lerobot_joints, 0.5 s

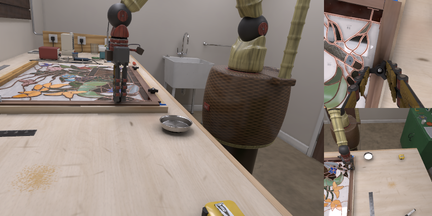R joints -10 26 33 80 0 40 -3, 639 114 967, 0 0 -100, -23 97 0, 40. Torso joints 324. Camera 701 966 1209, -26 -91 -32, -97 24 9
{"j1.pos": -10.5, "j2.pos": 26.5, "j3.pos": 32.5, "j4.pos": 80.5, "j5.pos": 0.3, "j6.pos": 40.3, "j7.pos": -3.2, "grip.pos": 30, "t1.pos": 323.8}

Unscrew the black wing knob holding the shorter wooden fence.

{"j1.pos": -10.7, "j2.pos": 27.0, "j3.pos": 32.2, "j4.pos": 79.7, "j5.pos": 0.1, "j6.pos": 40.9, "j7.pos": -67.4, "grip.pos": 23, "t1.pos": 323.8}
